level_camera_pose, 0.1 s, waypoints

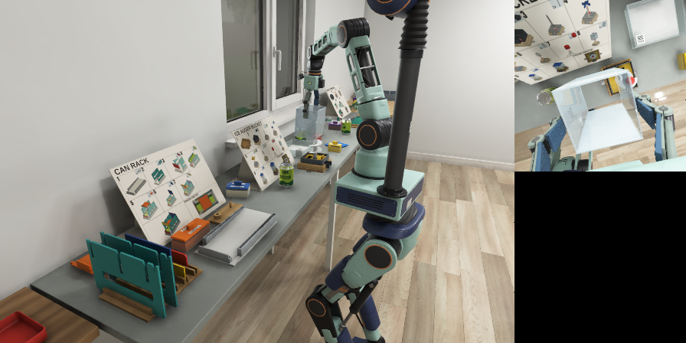R 257 307 1603, -3 100 6, 52 -4 85, 110. Base. Camera 620, -1 35 94, 100 2 0
R564577651497600506552496585110 B500500500

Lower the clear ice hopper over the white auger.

R576579671497600507552495585100
